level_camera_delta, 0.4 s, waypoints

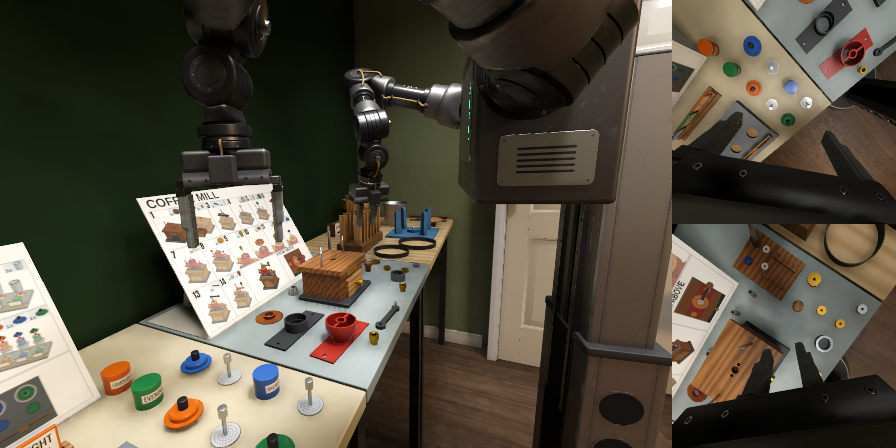R 84 181 929, -10 96 27, 94 0 35, 32. L -149 97 432, 0 100 0, 99 0 12, 110. Base. Camera 1227, -1 19 98, 100 4 0

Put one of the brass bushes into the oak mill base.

R500500500500500501500 L501500499500500500500 B500500398
